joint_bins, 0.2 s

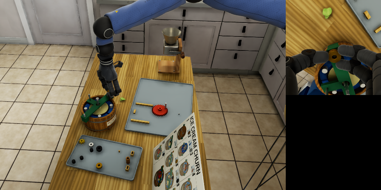R joints 93 30 -108 73 -75 7 -4, 923 -254 115, 0 1 -100, -73 68 1, 13, tips 0 -19 158, 15 17 160, -15 16 159. Torso joints 873. Base. Camera 581 627 947, 14 -73 -67, -98 -20 1

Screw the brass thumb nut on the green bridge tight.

122 128 140 125 119 121 198 0 128 128 128 128 128 128 128 128 128 128 128 128 128
